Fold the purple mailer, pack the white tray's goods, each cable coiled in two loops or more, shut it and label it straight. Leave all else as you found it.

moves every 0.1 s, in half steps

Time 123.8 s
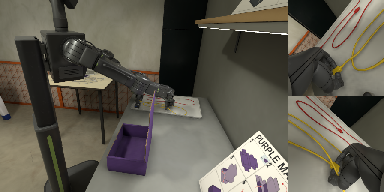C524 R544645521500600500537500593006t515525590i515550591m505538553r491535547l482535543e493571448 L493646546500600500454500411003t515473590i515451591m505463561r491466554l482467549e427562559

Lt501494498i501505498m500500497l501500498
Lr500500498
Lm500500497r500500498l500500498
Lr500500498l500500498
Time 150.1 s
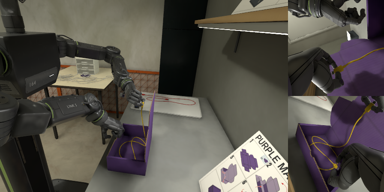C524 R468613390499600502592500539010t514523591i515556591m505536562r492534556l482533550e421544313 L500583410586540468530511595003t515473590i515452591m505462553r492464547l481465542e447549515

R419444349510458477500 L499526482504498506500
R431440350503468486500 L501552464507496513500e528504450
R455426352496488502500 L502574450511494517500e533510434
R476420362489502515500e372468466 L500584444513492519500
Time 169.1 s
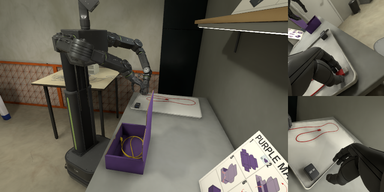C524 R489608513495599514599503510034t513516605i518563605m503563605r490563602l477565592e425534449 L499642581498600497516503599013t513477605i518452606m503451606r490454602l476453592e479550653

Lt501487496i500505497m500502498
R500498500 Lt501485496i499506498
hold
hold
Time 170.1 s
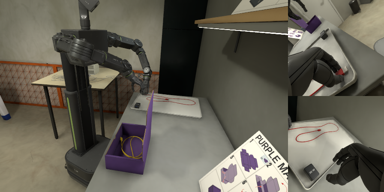C524 R489607513495599514599503510034t513516605i518563605m503563605r490563602l477565592e425534449 L499642581498600497515503599012t513476604i517452605m504451605r490457602l477454592e479550653

L494488477500468500500
L494488473500454498500
L492492471500448500500
L492494467498446500500
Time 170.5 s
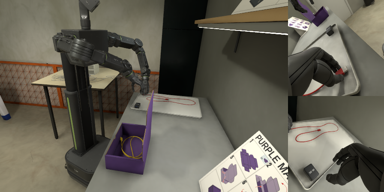C524 R489607513495599514599503510034t513516605i518563605m503563605r490563602l477565592e425534449 L499641578499600498495502600011t513475604i517451606m504450605r490457602l477454592e479549654

L493496465496448500500
L493496465496448500500
L495496462498440498500
L495496458498426498500
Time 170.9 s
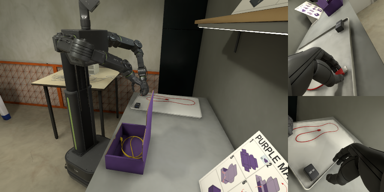C524 R489607513495599514599503510034t513516605i518563605m503563605r490563602l477565592e425534449 L498641572498600497467502594011t513475604i517451606m504450605r490457602l477454592e477553654

L498496452498416496500
L500496450496410496500
L500496448496408494500
L498496450498408496500
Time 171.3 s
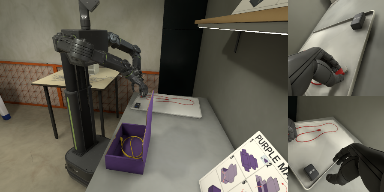C524 R489607513495599514599503510034t513516605i518563605m503563605r490563602l477565592e425534449 L497641565500600497429502570011t513475604i517451606m504450605r490457602l477454592e475565651

L497502458498422496500
L496514470500444498500i500508497m500504498l500501500
L495516482500468498500t501489497i500505498m500502499r500498500l500499500
Lt500497499i500499499m500497499r499493500l499493500
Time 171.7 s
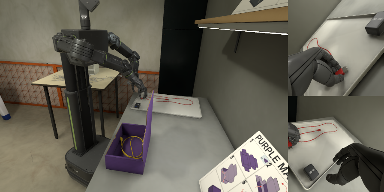C524 R489607513495599514599503510034t513516605i518563605m503563605r490563602l477565592e425534449 L497642559502600497409504541012t512475604i517451605m504450605r490456603l477455592e473576643

Lt501503500i500492500m500493500r500487500l501491500
Lt502505501i500492500m500493500r500491500l501487500
Lt503506501i500493500m500495500r500492500
L498508500t503506501i500497500m500498500
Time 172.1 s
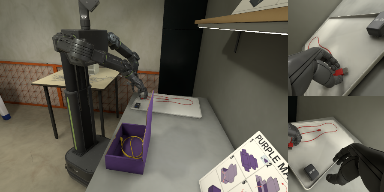C524 R489607513495599514599503510034t513516605i518563605m503563605r490563602l477565592e425534449 L497642559503600497408504538021t510476604i517443605m504442605r489444603l477442592e473577643

Lt504506501
Lt505507501
hold
Lt505508502
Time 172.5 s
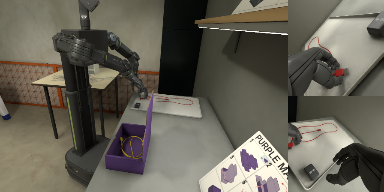C524 R489607513495599514599503510034t513516605i518563605m503563605r490563602l477565592e425534449 L498642559503600497408504538022t511477603i517442605m504442605r489442602l477440592e473577643

Lt506508502
L496506500t506508502
L496486500t506508502
L496458500t506511502i500498500m500498500r500498500l500498500
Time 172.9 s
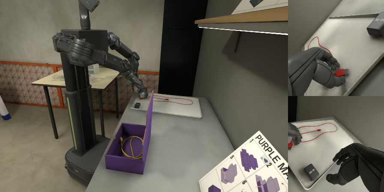C524 R489607513495599514599503510034t513516605i518563605m503563605r490563602l477565592e425534449 L497641559503600497408504538028t515483605i517442605m504442605r489442602l477440592e473577643

L514432505502508500500t504515500i500493500m500493500r500492500l500492500
L535418517502522500500t498508499i500490500m500490500r500490500l500491500
L566420529502540500500t496502499l500492499
R498500502 L595426541504556502500
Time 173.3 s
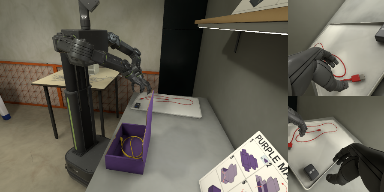C524 R489607513495599514599503510034t513516605i518563605m503563605r490563602l477565592e425534449 L504630562502600498414503551047t514491604i517432605m504432605r489432603l477430592e476569647

R504510532500512500500 L616428551504566502500t498498500l500498500
R512524575500526500500 L628428554502572502500t499499500
R519536614500540500500e581562592 L634426556500572500500
R524542636500546500500e589570617 L636424556498572500500
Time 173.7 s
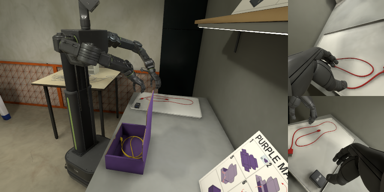C524 R491611524496599514600504496034t513516605i518563605m503563605r490563602l477565592e432539455 L524620570499600501440499580046t513490604i517432605m504431605r489431602l477429592e479553653

R523544646500550498500e586572637 L636424556498572498500
R523544648500550498500e573580650 L632424552498574500500
R523544648500550496500e550602658 L600436536496562500500
R521544646500550498500e527614667 L557456516
